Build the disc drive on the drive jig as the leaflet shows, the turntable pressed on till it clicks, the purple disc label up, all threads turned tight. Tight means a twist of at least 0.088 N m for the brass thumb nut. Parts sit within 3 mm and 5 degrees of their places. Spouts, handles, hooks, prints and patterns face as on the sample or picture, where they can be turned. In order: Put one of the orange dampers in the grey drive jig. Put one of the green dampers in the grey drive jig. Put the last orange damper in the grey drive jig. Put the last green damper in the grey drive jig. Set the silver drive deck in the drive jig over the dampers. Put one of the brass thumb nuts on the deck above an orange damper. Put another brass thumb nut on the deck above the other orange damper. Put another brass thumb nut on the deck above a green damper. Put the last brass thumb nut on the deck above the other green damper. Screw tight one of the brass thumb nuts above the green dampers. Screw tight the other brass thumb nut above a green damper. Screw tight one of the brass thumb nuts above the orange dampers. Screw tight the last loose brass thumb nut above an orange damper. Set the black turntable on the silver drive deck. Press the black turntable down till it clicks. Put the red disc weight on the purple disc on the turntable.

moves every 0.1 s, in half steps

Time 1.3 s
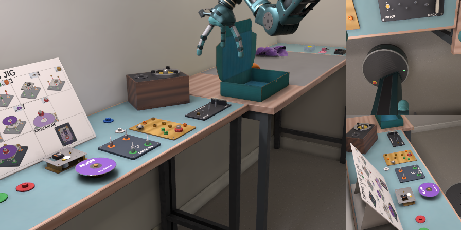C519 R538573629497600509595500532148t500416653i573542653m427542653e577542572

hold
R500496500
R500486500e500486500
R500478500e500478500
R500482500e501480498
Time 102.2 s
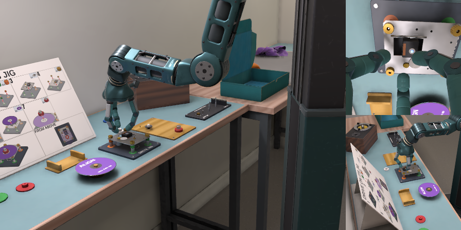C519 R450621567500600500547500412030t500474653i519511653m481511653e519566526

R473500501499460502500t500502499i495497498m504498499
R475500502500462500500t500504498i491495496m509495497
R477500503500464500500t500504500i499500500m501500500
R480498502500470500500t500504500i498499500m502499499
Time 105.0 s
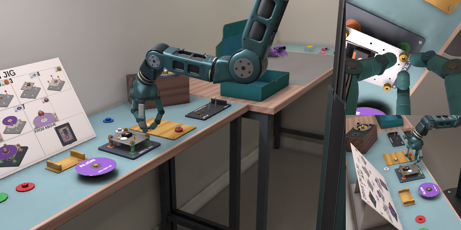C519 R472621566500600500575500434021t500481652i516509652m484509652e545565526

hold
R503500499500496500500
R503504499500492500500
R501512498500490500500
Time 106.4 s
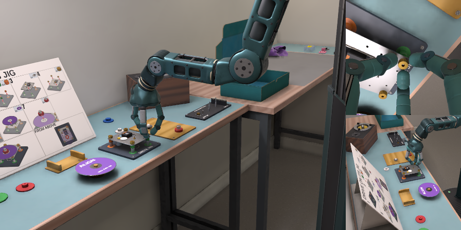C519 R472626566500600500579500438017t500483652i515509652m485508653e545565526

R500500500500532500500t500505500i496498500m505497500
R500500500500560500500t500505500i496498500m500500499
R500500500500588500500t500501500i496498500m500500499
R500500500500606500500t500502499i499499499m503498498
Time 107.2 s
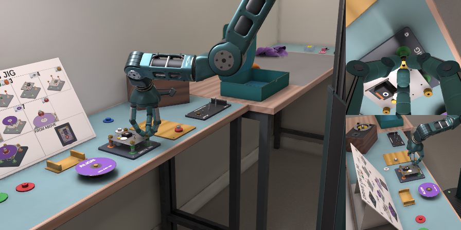C519 R472626566500600500470500404008t500488652i511506652m489507652e529559528

R497500501500618500500t500505498i494496497
R499502502500618500500
R499502502498618499500
R499502502498618499500
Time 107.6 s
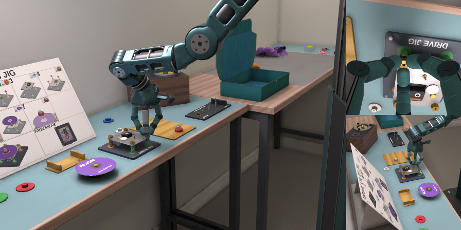C519 R472626566500600501415500448008t500488652i511506652m489506653e515548535

R499502502497618501500
R499502502499618502500
R499502502499620502500
R499500502499620502500
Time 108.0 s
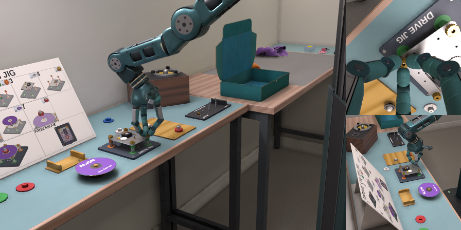C519 R472626566500600501407500537008t500488652i511507652m489506652e508538545

R499502502497620501500
R499502502499618502500
R499502502498620504500
R499502502500620504500
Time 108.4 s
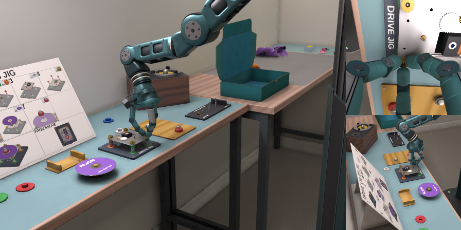C519 R472625566501600501464500593008t500488652i511506652m490506652e517545548

R499502502500620504500
R499502502499620502500
R499502502498620504500
R499502502501620503500
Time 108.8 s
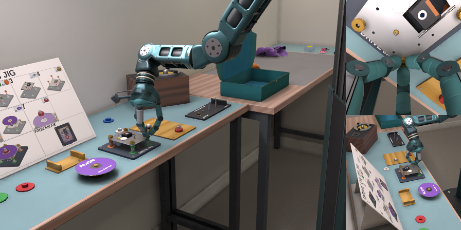C519 R472626566502600500544500590007t500488652i511506652m490506652e531556543

R501502503501620503500
R501502503501620503500
R501502503503620503500i495496497m505497497
R499502502503616503500i495496497
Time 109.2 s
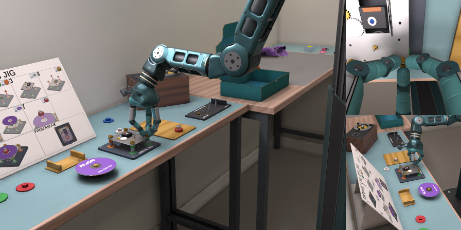C519 R472626566502600499596499527008t500487652i510506652m490506652e542563533

R499502502503610503500i496496497
R499502502503582503500i496496497
R499500502503542503500i496496497
Rt500506497i496496497
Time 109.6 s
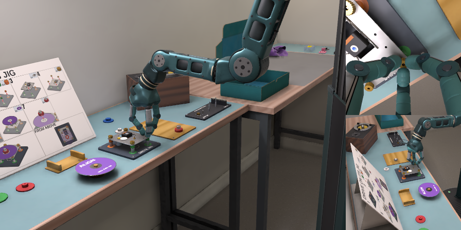C519 R472626566500600500596500471007t500488652i510506651m489506652e545565528

Ri496496497m506496497
Ri496496498m505496497
Rt500502499i499498499m503498499
Rt500499500i501500500m499500500
R499498502500490500500i501501500
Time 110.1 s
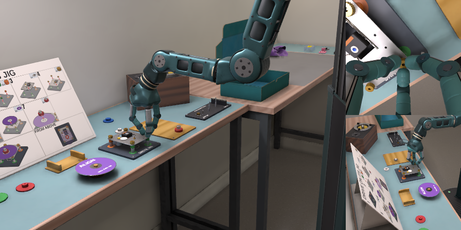C519 R472625566500600500596500471009t500487652i510506651m488507653e546565527

R499496502500476500500t500498500i502501500m499501499
R500498500500446500500t500498500i502501500m499501499
R502500501500414500500t500496500i503502500m497502500
R500500500500392500500t500496500i503502501
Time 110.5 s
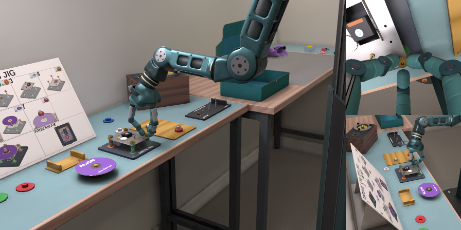C519 R472625566500600500599500516015t500484652i513507651m486508652e544564530

R497498501500386500500t500497500
R497498501500384500500i502501501
R498498504500384500500i502501501m499501500
R499500502500384500500t500499500
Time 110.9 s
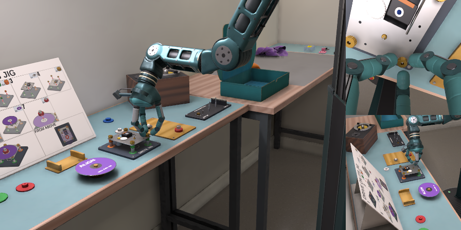C519 R472625566500600501565499576019t500482652i515509652m484509653e535559539

R500500500498386499500
R500500500498386499500
R498498499500384500500
R498498499500384500500
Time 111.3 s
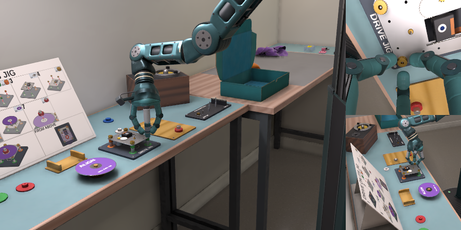C519 R472625566499600500479500598020t500481652i516509652m484509653e522549547

R498498499500386500500
R498500499501386498500
R499500497501386498500
R499498497500386500500
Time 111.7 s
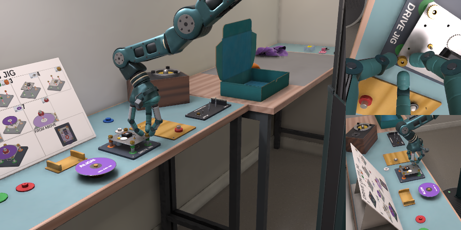C519 R472625566500600500415500553020t500481652i516509652m484509653e510538548

R501500498500386500500
R501500498501384498500
R503500499501384498500
R501500498500384500500
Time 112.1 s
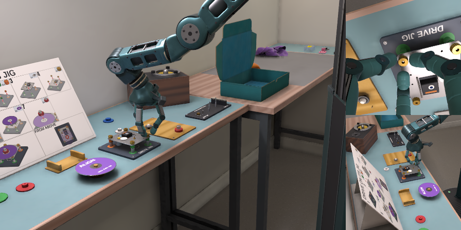C519 R472625566500600500403500475020t500481652i516509652m484509653e511544539

R503500499500386500500
R500500500502386501500
R503500499503386499500
R503502499501386498500
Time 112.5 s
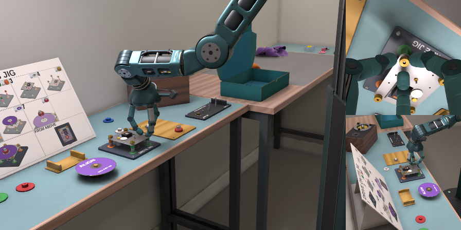C519 R472625566500600500450500413020t500481652i516509652m484509653e523555531

R501500498500386500500
R501500498500384500500
R503500499500384500500
R502502501500386500500
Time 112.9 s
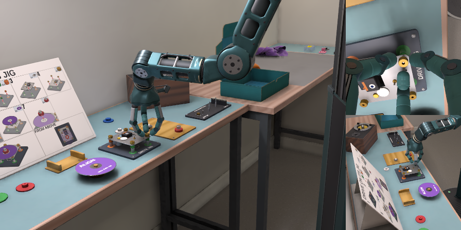C519 R472625566501600500519499402020t500481652i516509652m484509653e536562526

R501500503499390502500
R501500503501406503500
R501502503501432503500
R499504502502460501500
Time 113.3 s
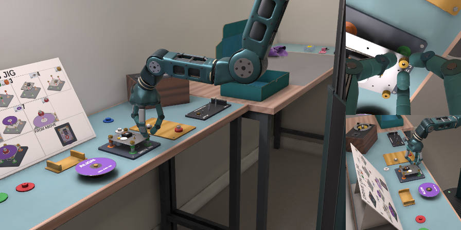C519 R472625566500600500577500436020t500481652i516509652m484509653e545565526

R500504500500482500500
R500502500
hold
hold
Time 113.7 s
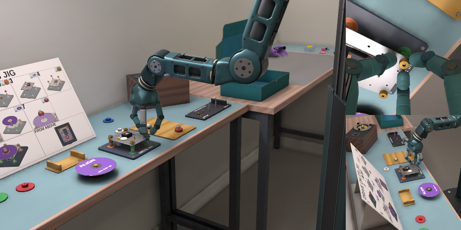C519 R472626566500600500580500440020t500481652i516509652m484509653e545565526

R500502500500504500500t500504500i496498500m505497500
R501502498500508500500
R501502498500516500500t500504500i496498500
R500500500500530500500t500504500i496498500m501500499
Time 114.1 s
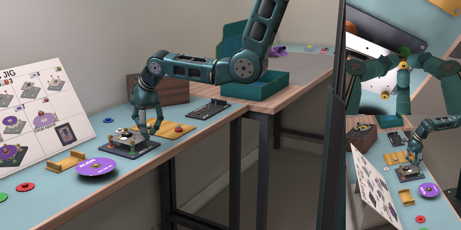C519 R472626566500600500576500436013t500485652i512507652m487507653e545565526

R500500500500560500500t500504500i496497500
R500502500500590500500t500504501i500500499
R500502500500608500500t500501499i497498498m503498499
R498502499500614500500t500504497i493496496m508496497
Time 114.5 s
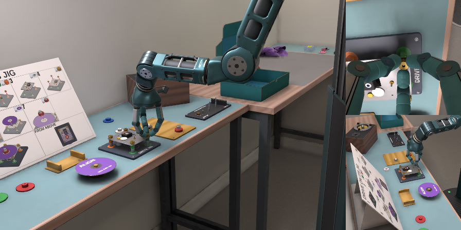C519 R472626566499600500521500402011t500487653i511507652m487508653e539563526

R498500499501618498500t500505496i492495496m509495496
R498500499501618498500
R497500501498620499500t500504498m507496497
R497500501498618499500
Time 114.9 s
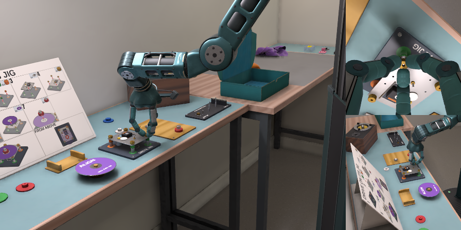C519 R472626566500600500442500418008t500488651i511506652m489507652e525557529

R497500501498618499500m506497497
R497502501500618500500
R499502502500618500500
R499500502498620499500
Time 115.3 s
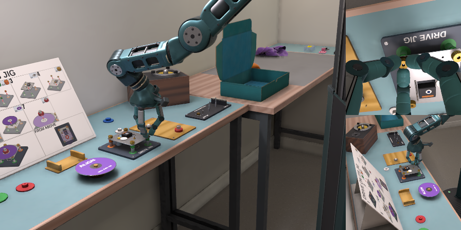C519 R472626566500600501401500486009t500488652i511506652m489506652e512545538

R498500504497620501500
R498500504497620501500
R499500502499618502500
R501500503499620502500
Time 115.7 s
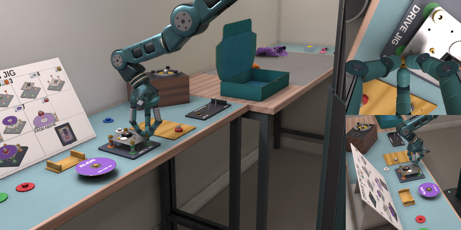C519 R472626566501600501423500563008t500488652i511506652m489506652e508536547

R501502503498620504500
R501502503498620504500
R501502503498620504500
R501502503499620502500
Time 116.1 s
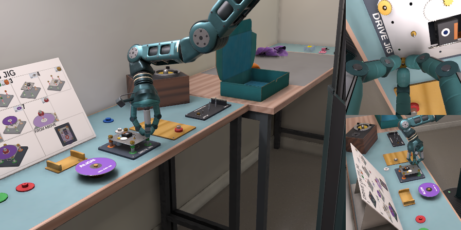C519 R472626566501600501495499600008t500488652i510506652m490506652e521548547

R501502503499620502500
R499502502499618502500
R501502503500620504500i494495497m504498498
R502502501500620504500t500505498i495495497
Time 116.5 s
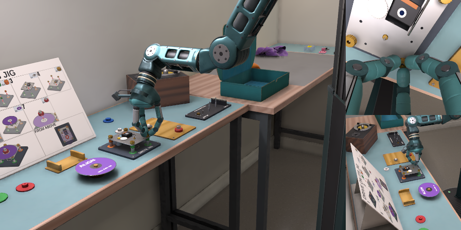C519 R472626566502600500562499578008t500487652i510506652m489506652e534558540

R502502501501620503500i495496497
R500502500501618503500i495495497
R500502500501616503500i495495497m504497498
R500502500501612503500i495495497m504497498
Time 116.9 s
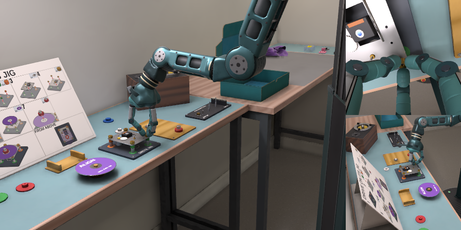C519 R472626566501600500600499508008t500488652i510506652m489506652e544564531

R500500500501582503500i495495497m504497498
R499500502503540503500i495495497m504497498
Ri495495497m504497498
Rt500503499i497496499m502498499
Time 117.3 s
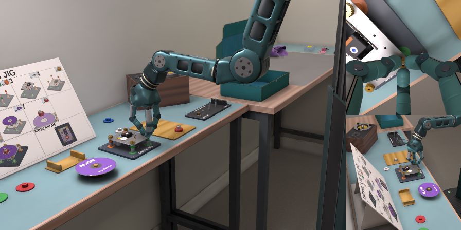C519 R472626566500600500596500471008t500488652i510506652m488507652e546565528

R500502500500500500500i497496498m503497498
R500500500t500502499i498498499m502499499
R500498500t500500499i500500499m501500500
R500498500500490500500t500499500i501500500m499500500
R500496500500474500500t500498500i501501500m499501500
R500496500500446500500t500498500i502501500m498501500
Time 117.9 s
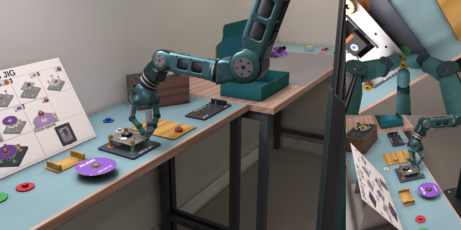C519 R472625566500600500597500475010t500487652i511506653m488507652e546565528

R500498500500414500500t500497500i503502500m497502500
R499500502500394500500t500496500i504502500
R497500503500386500500m498501500
R497500503500384500500t500498501i502501500
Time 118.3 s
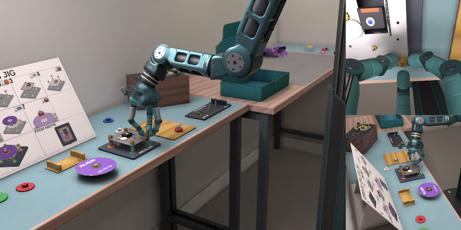C519 R472625566500600500590499544018t500483652i515508652m485509652e541562534

R499498502500384500500
R500498500500384500500i501501500
R500500500498386499500
R498500499498386499500m499500500
